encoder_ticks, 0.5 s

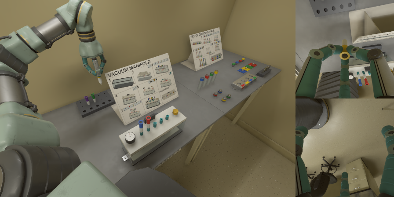R joints 163 67 -128 102 -122 152 -129, 333 -429 442, 0 0 -100, 14 -99 0, 142, tips 0 -84 145, 73 42 146, -72 42 146. L joints 119 80 -100 94 -137 138 -38, 389 540 289, 1 1 -100, 100 2 1, 8, tips 0 12 145, 11 -6 145, -10 -6 146. Torso joints 421. Base. Head 35 42. Camera 92 49 612, 60 43 -68, 58 -82 0
3900,2805,588,3208,661,3773,585,142,0,-84,145,73,42,146,-72,42,146,3408,2961,908,3116,485,3622,1619,8,0,12,145,11,-6,145,-10,-6,146,421,0,0,2048,2449,2530

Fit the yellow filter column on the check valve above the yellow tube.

3898,2805,589,3207,661,3772,586,142,0,-84,145,73,42,145,-72,41,146,3316,2945,1004,3415,625,3549,2000,6,0,-5,135,-11,7,128,13,7,129,421,0,0,2048,2450,2530
